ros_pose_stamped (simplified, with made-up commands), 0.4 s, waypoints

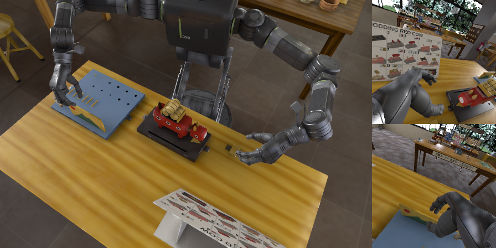R 543 -348 124, 7 33 -94, 97 -24 -1, 26, tips 15 26 124, 24 67 126, 6 67 125, -10 40 66, -21 39 60. L 566 303 155, -18 -77 -61, -98 22 1, 58, tips 15 -10 124, 24 -83 125, 6 -83 125, -10 -40 66, -22 -39 60. Base. Camera 1017 228 900, -53 -15 -83, -29 96 1
right_pose: {position: {x: 0.5428, y: -0.3480, z: 0.1244}, orientation: {x: -0.775, y: -0.608, z: -0.133, w: 0.109}}
right_gripper: {position: 0.0263}
right_thumb: {thumb_x: 0.0148, thumb_y: 0.0260, thumb_z: 0.1241}
right_index: {index_x: 0.0235, index_y: 0.0674, index_z: 0.1259}
right_middle: {middle_x: 0.0064, middle_y: 0.0672, middle_z: 0.1249}
right_ring: {ring_x: -0.0096, ring_y: 0.0401, ring_z: 0.0664}
right_little: {little_x: -0.0213, little_y: 0.0386, little_z: 0.0596}
left_pose: {position: {x: 0.5663, y: 0.3029, z: 0.1548}, orientation: {x: 0.561, y: -0.698, z: 0.272, w: 0.351}}
left_gripper: {position: 0.0581}
left_thumb: {thumb_x: 0.0148, thumb_y: -0.0101, thumb_z: 0.1244}
left_index: {index_x: 0.0236, index_y: -0.0830, index_z: 0.1254}
left_middle: {middle_x: 0.0062, middle_y: -0.0833, middle_z: 0.1250}
left_ring: {ring_x: -0.0099, ring_y: -0.0400, ring_z: 0.0660}
left_little: {little_x: -0.0216, little_y: -0.0395, little_z: 0.0596}
base: {forward: 0.0000, left: 0.0000, turn_left: 0.000}

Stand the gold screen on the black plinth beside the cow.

right_pose: {position: {x: 0.5456, y: -0.3715, z: 0.1064}, orientation: {x: -0.770, y: -0.606, z: -0.157, w: 0.120}}
right_gripper: {position: 0.0259}
right_thumb: {thumb_x: 0.0150, thumb_y: 0.0259, thumb_z: 0.1240}
right_index: {index_x: 0.0235, index_y: 0.0673, index_z: 0.1259}
right_middle: {middle_x: 0.0064, middle_y: 0.0672, middle_z: 0.1248}
right_ring: {ring_x: -0.0097, ring_y: 0.0403, ring_z: 0.0657}
right_little: {little_x: -0.0211, little_y: 0.0385, little_z: 0.0595}
left_pose: {position: {x: 0.5664, y: 0.3025, z: 0.1550}, orientation: {x: 0.561, y: -0.698, z: 0.273, w: 0.351}}
left_thumb: {thumb_x: 0.0146, thumb_y: -0.0107, thumb_z: 0.1244}
left_index: {index_x: 0.0236, index_y: -0.0832, index_z: 0.1254}
left_middle: {middle_x: 0.0062, middle_y: -0.0834, middle_z: 0.1249}
left_ring: {ring_x: -0.0100, ring_y: -0.0402, ring_z: 0.0653}
left_little: {little_x: -0.0216, little_y: -0.0388, little_z: 0.0598}
